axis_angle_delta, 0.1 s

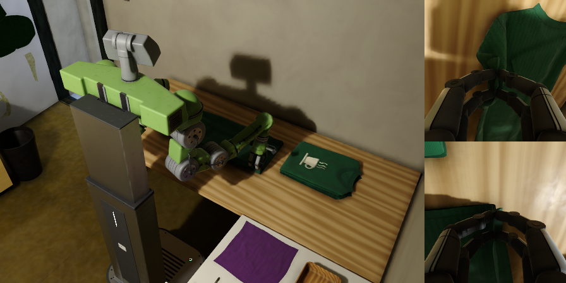R 464 -318 45, -17 0 -99, -99 0 17, 0, tips 18 -8 143, 18 7 143, -18 8 143, -18 -8 143. L 419 171 140, 25 0 -97, 95 19 24, 0, tips 19 9 144, 18 -7 142, -18 -8 143, -18 7 143. Base. Camera -759 -900 1305, 63 44 -64, 57 -82 0

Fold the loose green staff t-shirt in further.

right position: 0.7 -0.1 0.2; rotation: -0.12 0.99 0.00 3.1; thumb: 0.0 2.7 -1.7; index: 0.0 -3.7 -2.7; middle: 0.0 -3.8 -2.8; ring: 0.0 3.8 -2.8
left position: 3.4 0.0 0.7; rotation: 0.25 0.08 -0.97 7.8; thumb: 0.0 -2.8 -1.8; index: 0.0 3.7 -2.7; middle: 0.0 3.8 -2.8; ring: 0.0 -3.8 -2.9
base: 0.0 0.0 0.0
